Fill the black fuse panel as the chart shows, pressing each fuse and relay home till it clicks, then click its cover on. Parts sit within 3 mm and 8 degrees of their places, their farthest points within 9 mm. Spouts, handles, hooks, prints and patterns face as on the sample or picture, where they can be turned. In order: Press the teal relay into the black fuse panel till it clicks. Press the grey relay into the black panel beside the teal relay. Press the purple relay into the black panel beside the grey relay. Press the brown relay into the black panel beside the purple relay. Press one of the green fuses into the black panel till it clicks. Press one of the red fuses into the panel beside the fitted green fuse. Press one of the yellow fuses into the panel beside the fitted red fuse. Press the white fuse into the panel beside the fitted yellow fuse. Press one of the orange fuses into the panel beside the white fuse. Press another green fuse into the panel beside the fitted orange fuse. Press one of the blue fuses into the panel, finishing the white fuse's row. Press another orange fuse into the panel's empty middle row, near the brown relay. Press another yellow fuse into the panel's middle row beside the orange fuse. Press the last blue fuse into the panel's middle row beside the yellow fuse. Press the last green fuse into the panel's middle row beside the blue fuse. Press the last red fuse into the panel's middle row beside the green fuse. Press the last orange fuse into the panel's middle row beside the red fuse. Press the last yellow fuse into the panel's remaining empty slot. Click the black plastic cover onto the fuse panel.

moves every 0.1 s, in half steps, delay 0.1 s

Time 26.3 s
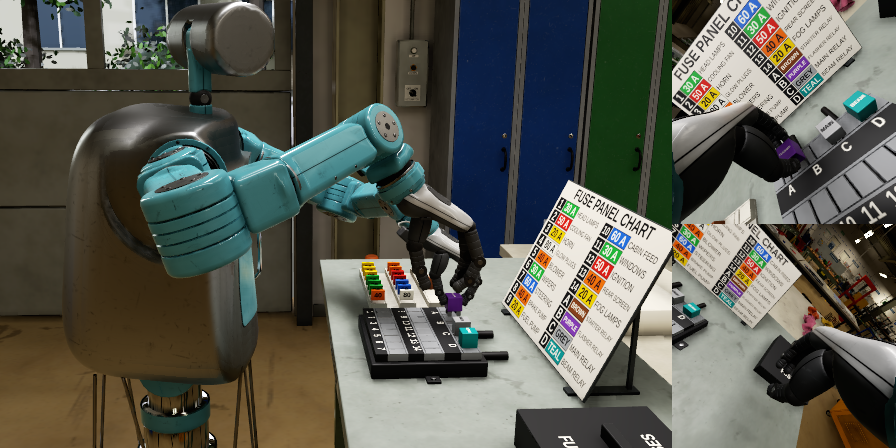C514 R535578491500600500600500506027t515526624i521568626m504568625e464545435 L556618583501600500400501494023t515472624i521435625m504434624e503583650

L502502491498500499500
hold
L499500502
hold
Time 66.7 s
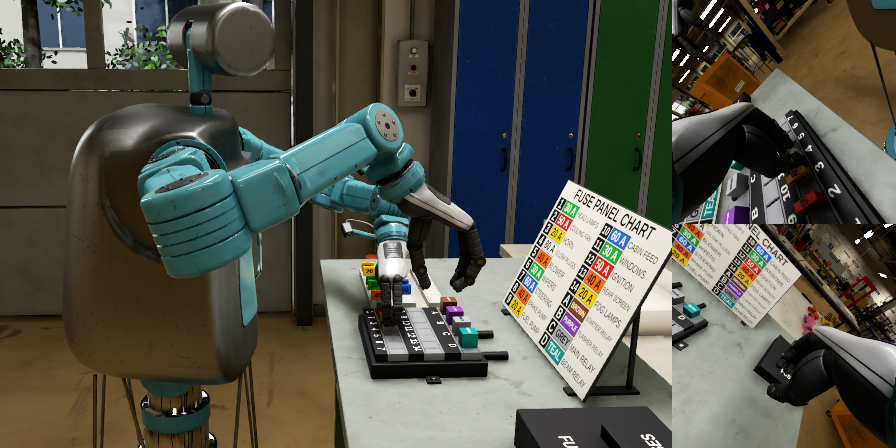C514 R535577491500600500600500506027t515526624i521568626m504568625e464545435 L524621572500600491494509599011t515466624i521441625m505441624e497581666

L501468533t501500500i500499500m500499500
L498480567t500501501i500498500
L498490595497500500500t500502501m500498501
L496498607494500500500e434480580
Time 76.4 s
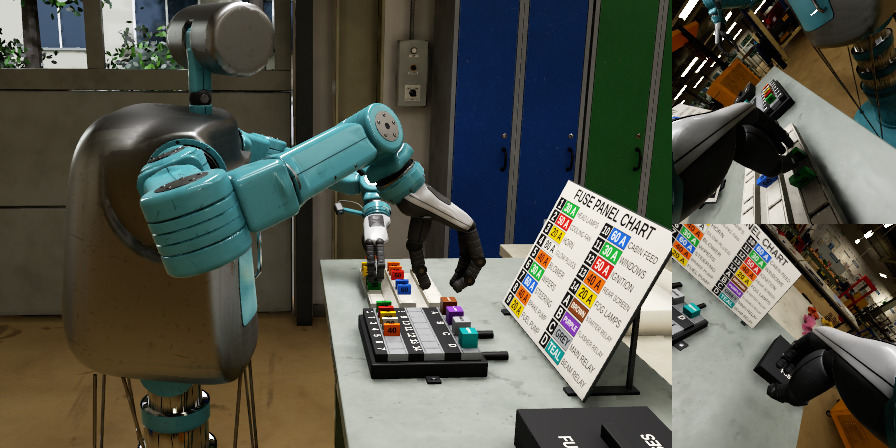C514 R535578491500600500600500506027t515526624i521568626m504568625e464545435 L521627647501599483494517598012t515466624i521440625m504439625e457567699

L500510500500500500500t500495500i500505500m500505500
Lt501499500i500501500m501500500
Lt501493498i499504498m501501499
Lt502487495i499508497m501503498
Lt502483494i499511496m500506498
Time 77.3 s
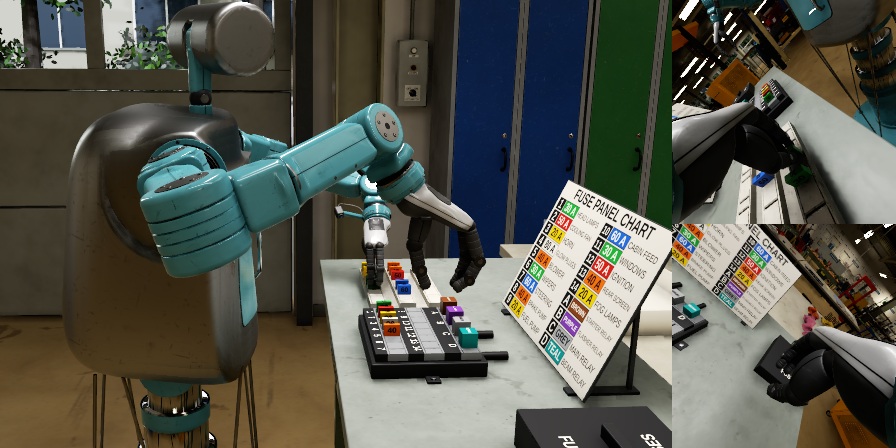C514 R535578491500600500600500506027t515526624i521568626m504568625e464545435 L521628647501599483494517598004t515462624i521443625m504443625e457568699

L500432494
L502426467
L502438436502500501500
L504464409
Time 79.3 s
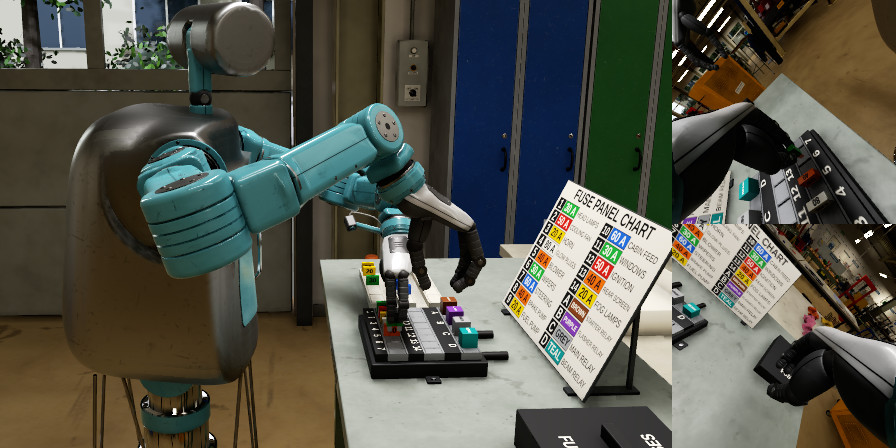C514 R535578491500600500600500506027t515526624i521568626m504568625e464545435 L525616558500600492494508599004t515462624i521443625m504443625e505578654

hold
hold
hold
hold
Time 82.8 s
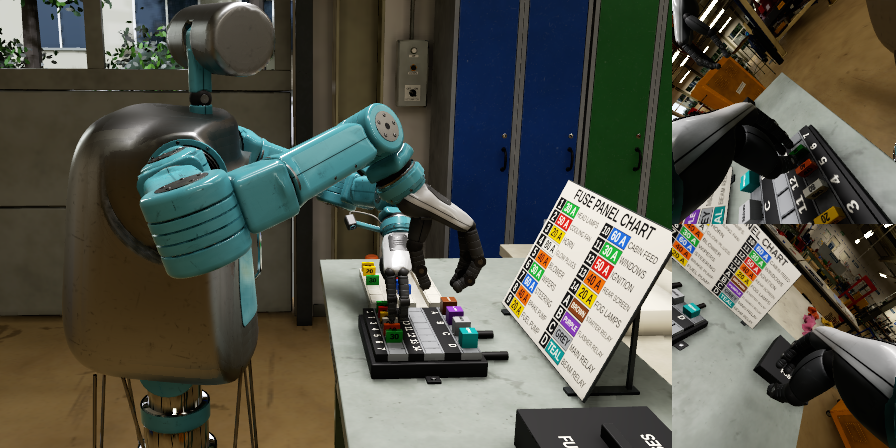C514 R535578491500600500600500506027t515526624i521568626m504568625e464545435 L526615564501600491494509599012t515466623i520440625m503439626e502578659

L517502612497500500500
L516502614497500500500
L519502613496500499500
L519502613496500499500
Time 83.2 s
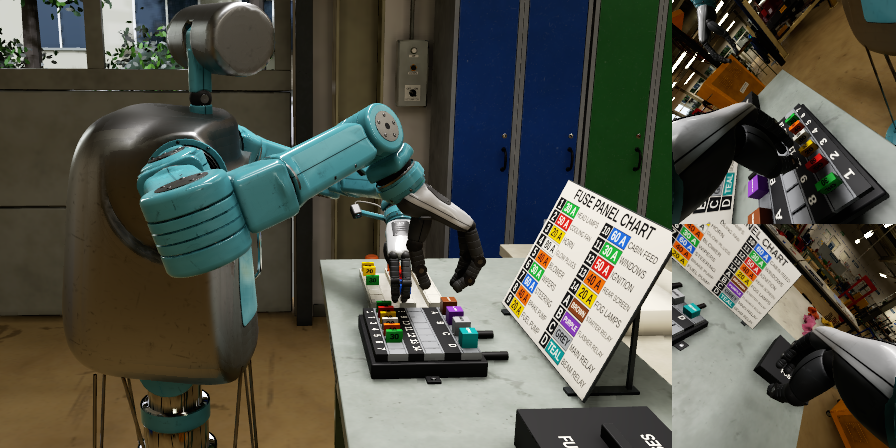C514 R535578491500600500600500506027t515526624i521568626m504568625e464545435 L529615587501599488494512599014t515467624i521439625m504438626e492576676

L517504612497500500500
L516504614497500500500
L517506612496500502500
L517510612e461484530
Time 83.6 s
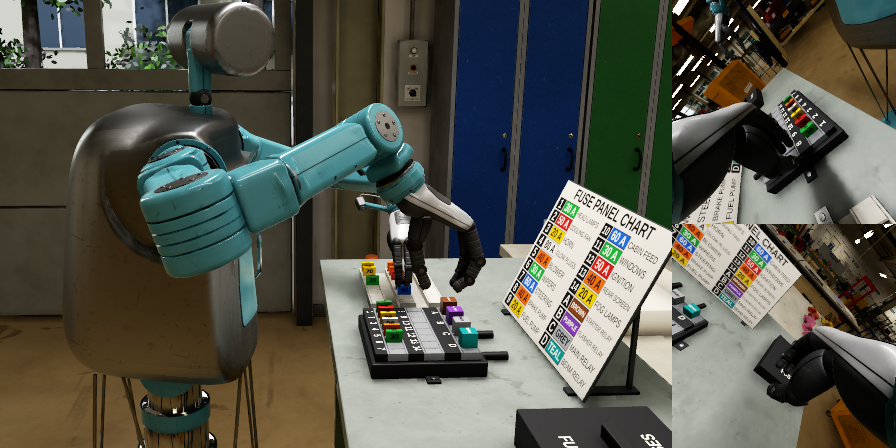C514 R535578491500600500600500506027t515526624i521568626m504568625e464545435 L533615610502599485494515599014t515468624i521439625m504438626e480574687

L517522606497500500500e471488522
L515534600
L512538576
L508532549
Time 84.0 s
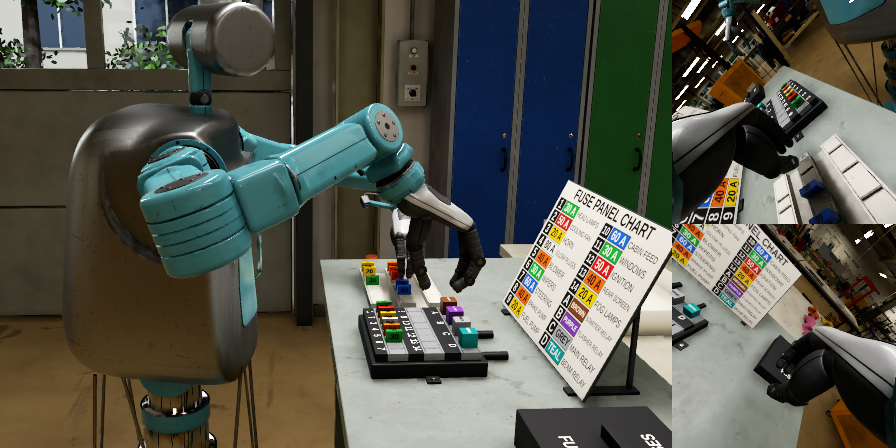C514 R535578491500600500600500506027t515526624i521568626m504568625e464545435 L537620635501598482494518598014t515468624i521439625m504438626e472572692

L503520524
hold
hold
hold
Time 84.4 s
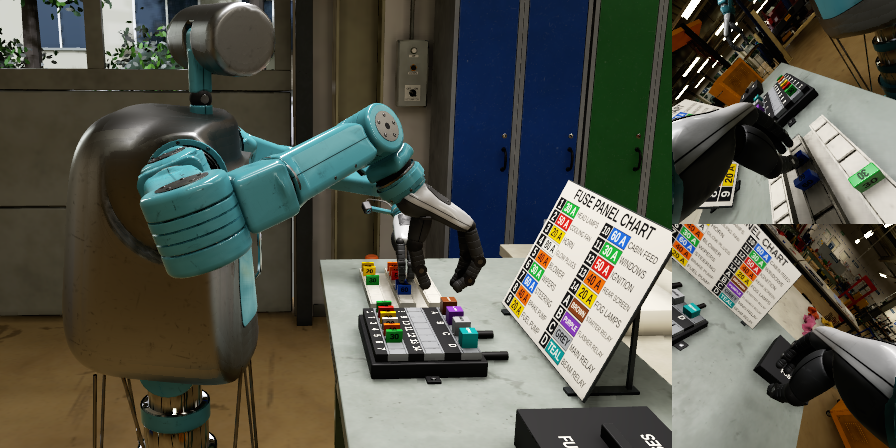C514 R535578491500600500600500506027t515526624i521568626m504568625e464545435 L537624640501598483494517598014t515468624i521439625m504438626e472573692

L501514498
L501526498t500498500i500501500m500503499
L500528497t500496500i500504500m500505499
L500520500t500496500m500505500
L500510500t500496500i500504500m500504500
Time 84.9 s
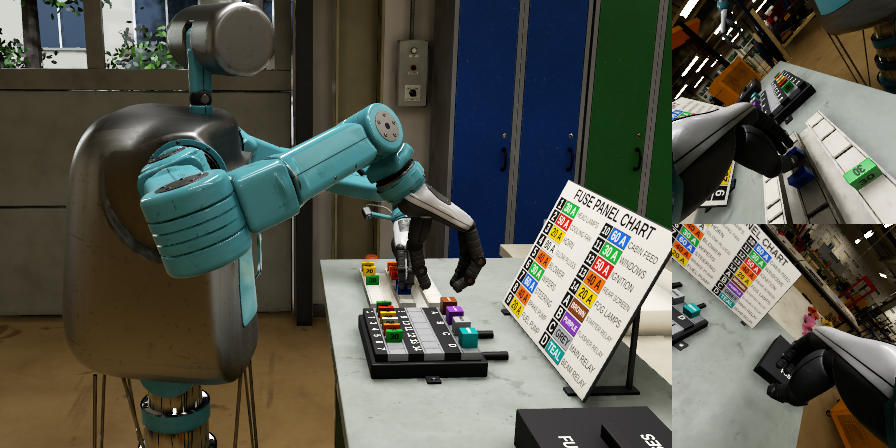C514 R535578491500600500600500506027t515526624i521568626m504568625e464545435 L537628639501599483494517598011t515466624i521440625m504441625e472574692

Lt500501500i500504500m500499500
Lt500498499i500501499m500501499
Lt501491497i500504498m500503499
Lt502484495i499507497m500505498
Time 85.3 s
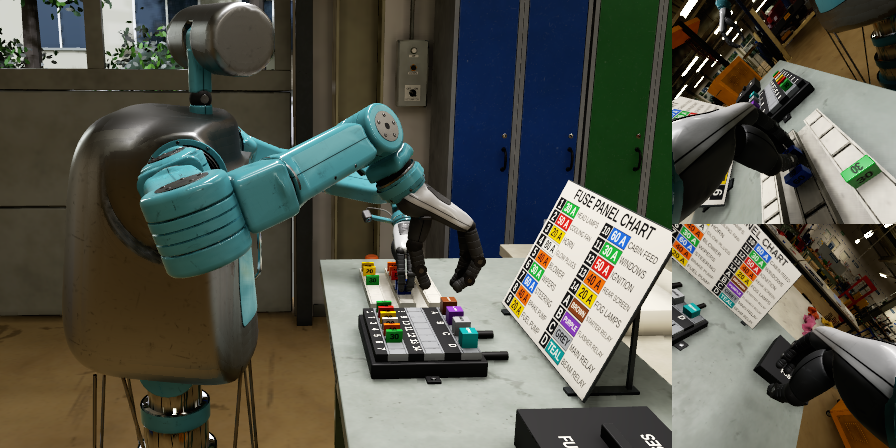C514 R535578491500600500600500506027t515526624i521568626m504568625e464545435 L537629639501599483494517598008t515465624i521443625m504442625e472575691

Lt502484495i499509497m500506498
L500492500
L500480500
L501454498i500510496
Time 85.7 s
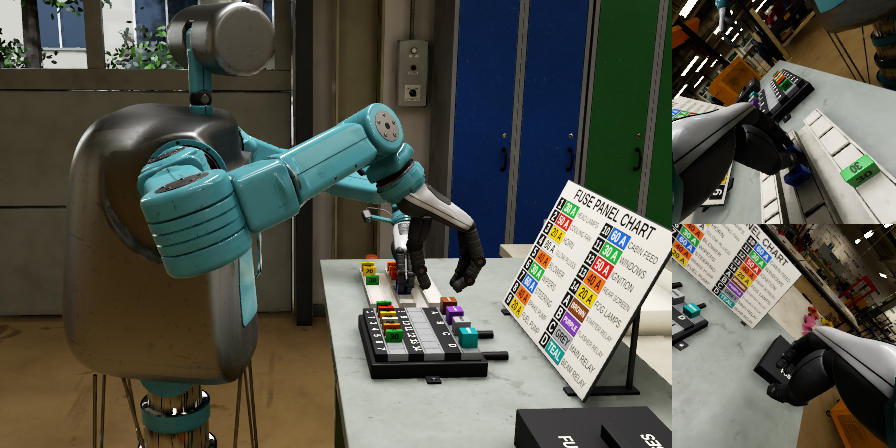C514 R535578491500600500600500506027t515526624i521568626m504568625e464545435 L537628639501599483494517598004t515462624i521443625m504443625e472575691

L501432493
L496426468
L491438437502500501500e514478499
L487464410
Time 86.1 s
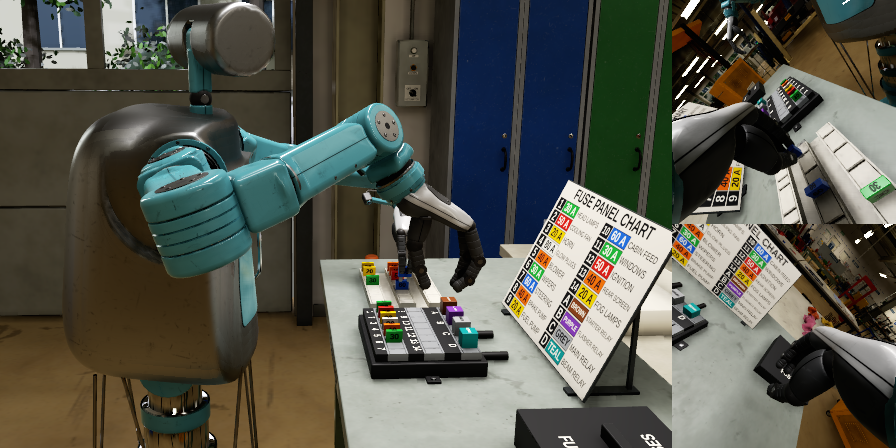C514 R535577491500600500600500506027t515526624i521568626m504568625e464545435 L537616637501599483494517598004t515463624i521444625m504443625e472571693

L486486396503500500500
L486500388503500500500
L486500388503500500500
L486500388
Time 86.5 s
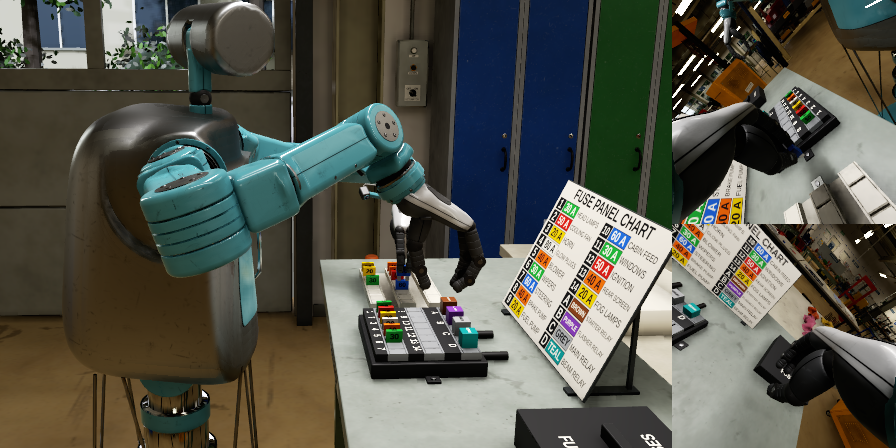C514 R535578491500600500600500506027t515526624i521568626m504568625e464545435 L534612613501599486494514599004t515463624i522444625m504443625e481572687

L486500388503500500500e553508453
L484500389
L484500389503500500500
L484500389
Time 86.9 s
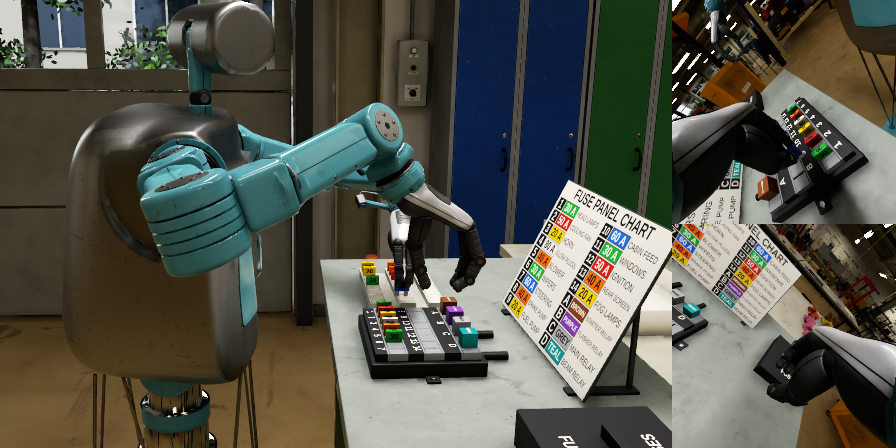C514 R535577491500600500600500506027t515526624i521568626m504568625e464544435 L531612593501599488494512599004t515463624i522444625m504443625e490573679

L487500389503500500500
L487500389
L486502390503500500500e547500414
L484506392
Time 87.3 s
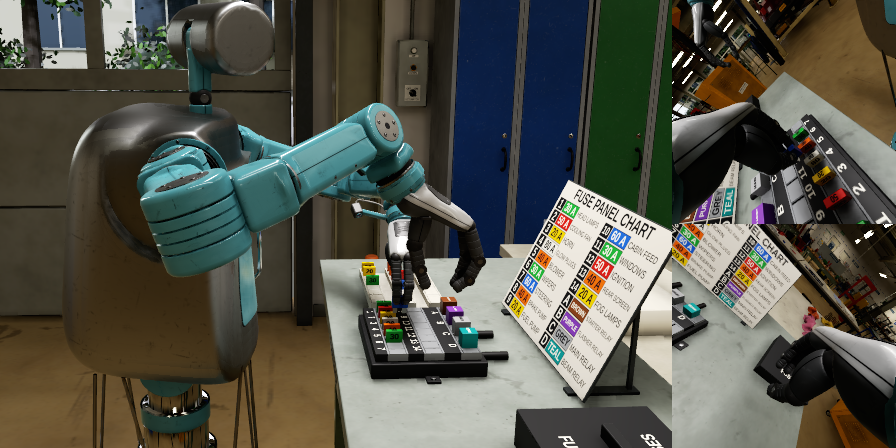C514 R535578491500600500600500506027t515526624i521568626m504568625e464544435 L529612569500600490494510599004t515463624i522444625m504443625e501576663

L488514403501500498500i499508497m500506497
L492530438
L497538476500500500500
L500528497
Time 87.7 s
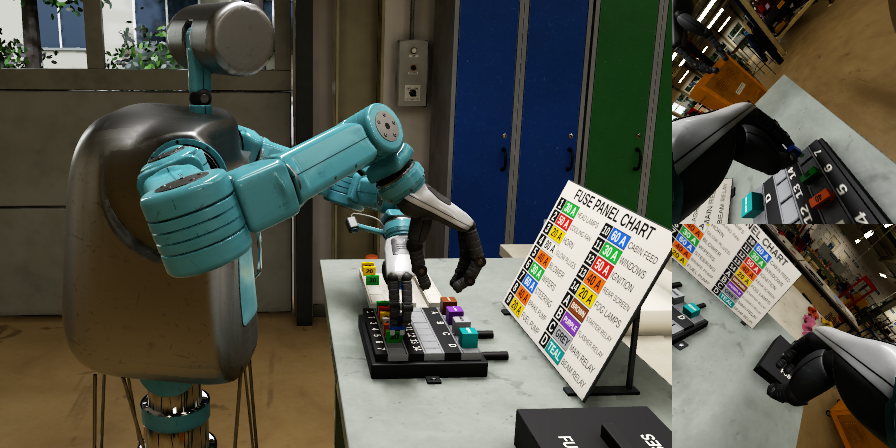C514 R535578491500600500600500506027t515526624i521568626m504568625e464544435 L526616550501600492494508599004t515463624i521443625m504444625e507578646

L499510502
hold
hold
hold
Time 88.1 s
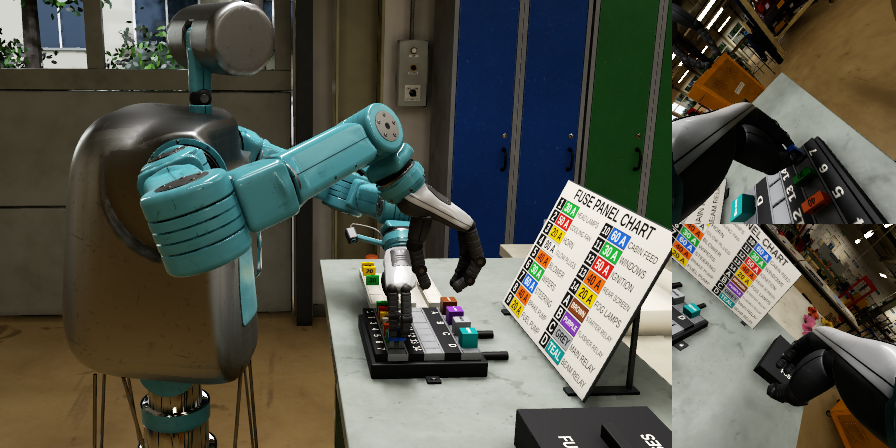C514 R535578491500600500600500506027t515526624i521568626m504568625e464544435 L526619550500600491494509599004t515463624i521443625m504444625e506579647

hold
L500500500500502500500t501482493i499511496m501507497
L500500500500506500500t502478490i499514494m501509495
L500498500500508500500t502477490
L500500500500508500500t502477490i499515494m501510495
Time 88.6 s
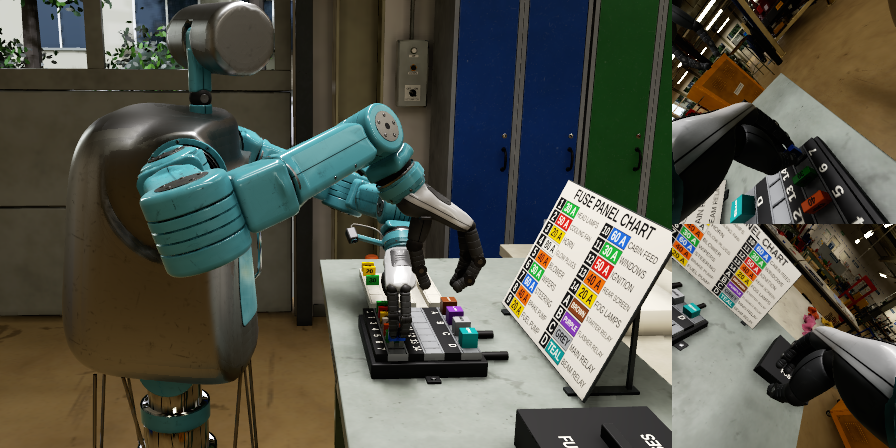C514 R535578491500600500600500506027t515526624i521568626m504568625e464544435 L526619550500600491496509600004t515462624i521444625m504444625e507579646

L500506500500506500500
L500514500
L500520500
L500524500
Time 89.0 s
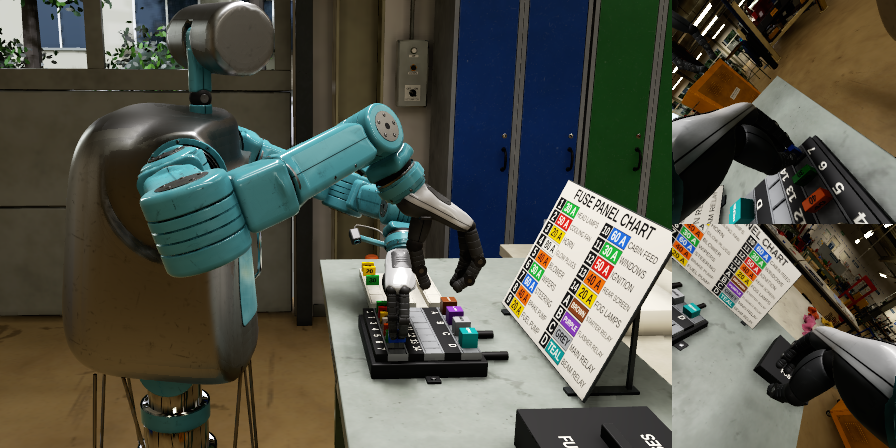C514 R535578491500600500600500506027t515526624i521568626m504568625e464544435 L526620550500600491500509600004t515462624i520444625m505444625e506579646

L500532503
L499538504
L499536504
Lt503476490m500508497
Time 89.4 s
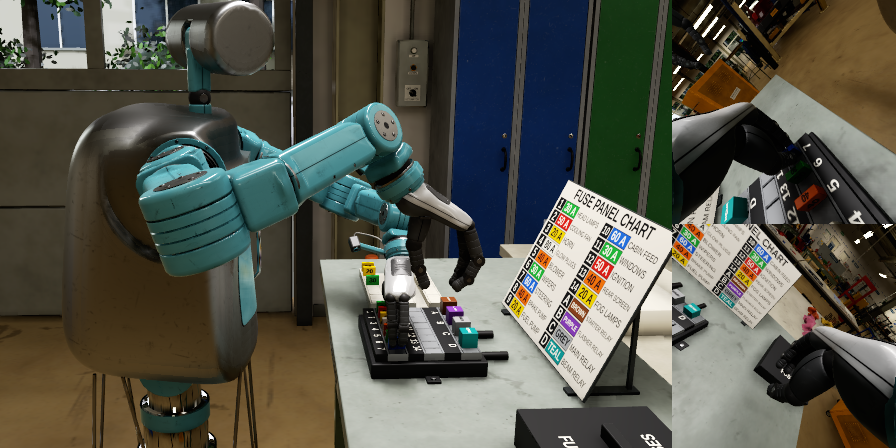C514 R535577491500600500600500506027t515526624i521568626m504568625e464544435 L526623550501600490500510600003t515462623i520444625m505444624e505582646

hold
hold
L499516502t501488496i500508497m500504498
L498508499t500501500i500501500m500501500
L500504497i500499500m500499500
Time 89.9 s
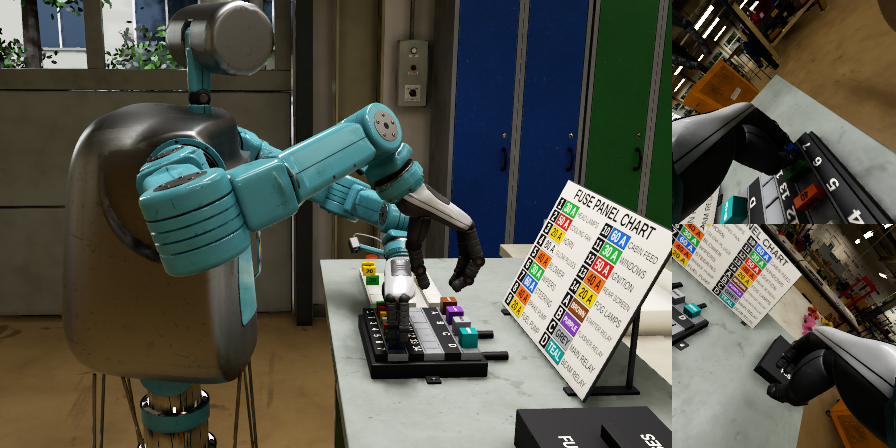C514 R535578491500600500600500506027t515526624i521568626m504568625e464545435 L526623550501600490500510600004t515462624i520444625m505444625e505582646

L498502499t500501500i500498500m500498500
L498498499t500501500i500498500m500498500
L500496497i500498500m500498500
L500488497
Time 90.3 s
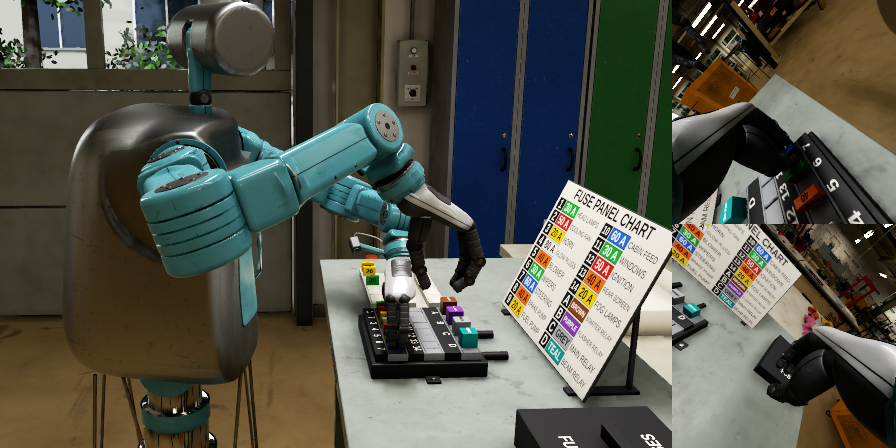C514 R535578491500600500600500506027t515526624i521568626m504568625e464545435 L526623550500600491500509600009t515465624i520442625m505442625e506581646

L498480499t500500499
L500470500
L502466504e508476506
L502470531m500499500
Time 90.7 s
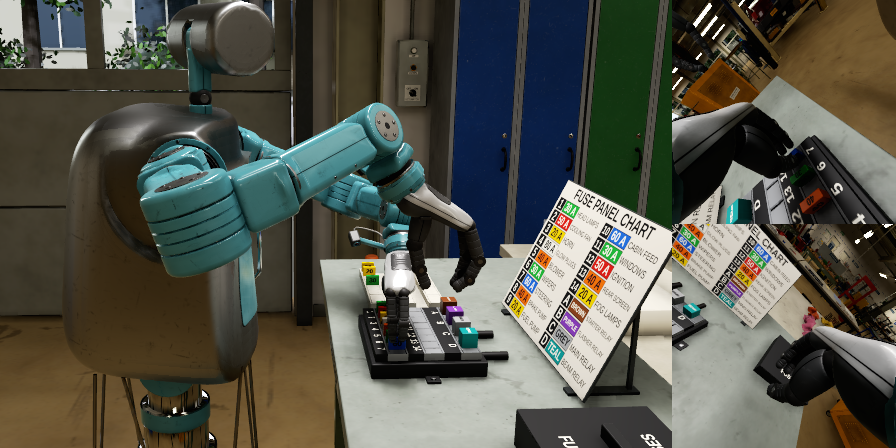C514 R535577491500600500600500506027t515526624i521568626m504568625e464544435 L526620550500600491500509600011t515466623i520440625m505441625e506580646

L505478562t500501501i500499500m500498500
L509490592498498499500t500502501
L508498604497498500500i501499500
L508500607
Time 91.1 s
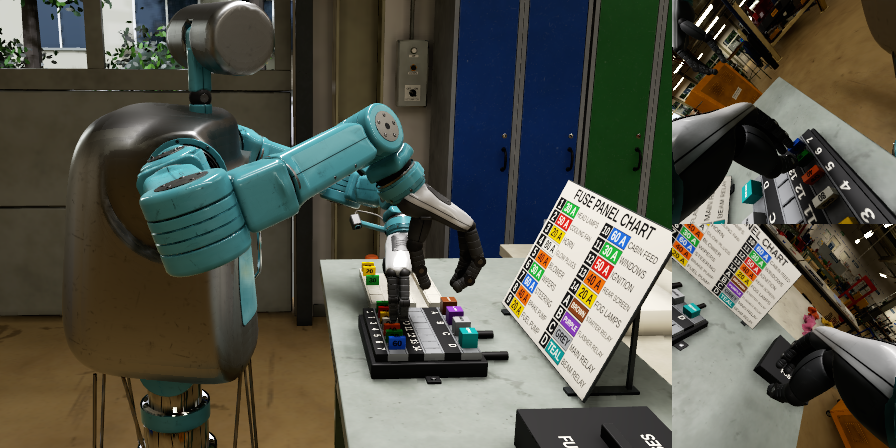C514 R535578491500600500600500506027t515526624i521568626m504568625e464544435 L527615561501600491500509600013t515467624i520440625m505439625e504576656

L508500607499500502500i500499500
L508502607499498502500
L510502608497498500500
L510504608e446484567
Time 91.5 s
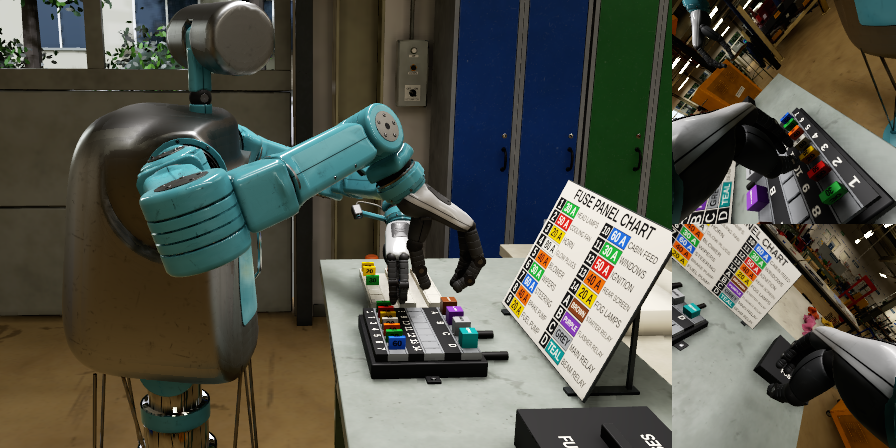C514 R535578491500600500600500506027t515526624i521568626m504568625e464544435 L528615584500599489498511599014t515468624i521439625m505439625e494576674

L508502607499498502500e446480560
L508502607499498502500e446482551
L508502607497498500500
L510502608
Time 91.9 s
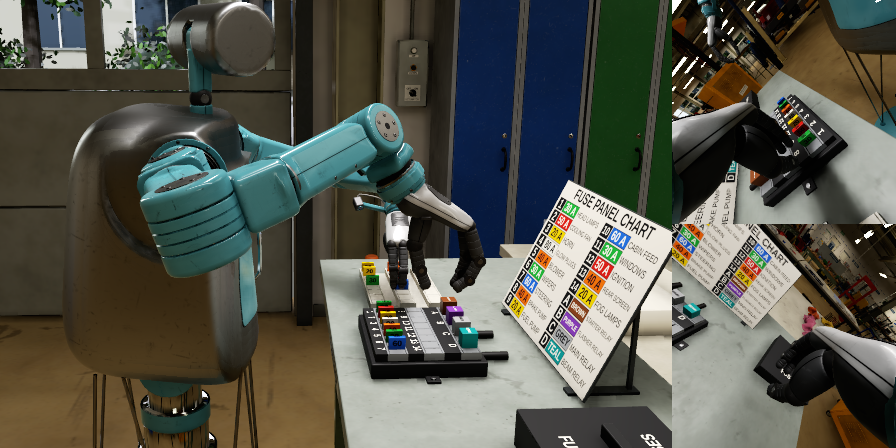C514 R535577491500600500600500506027t515526624i521568626m504568625e464545435 L530615606500599487497513599014t515468624i521439625m505439625e482572686

L510502608
L508502607499498502500
L508502607
L508502607497498500500
